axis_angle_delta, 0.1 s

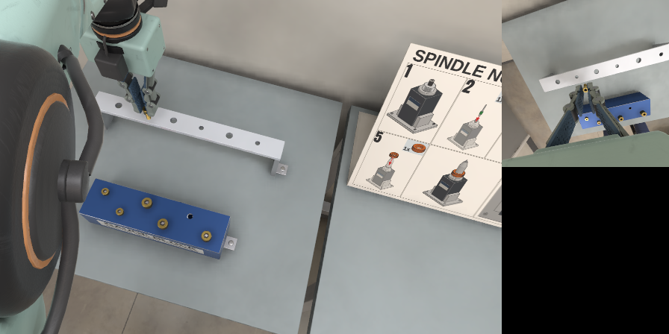R 548 296 156, 1 0 -100, 24 -97 0, 11. Base. Camera 299 -10 703, 39 15 -91, 49 -87 7

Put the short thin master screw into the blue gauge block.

position: -2.6 -3.9 0.1; rotation: -0.30 0.93 -0.20 0.4; gripper: 0.0
base: 0.0 0.0 0.0
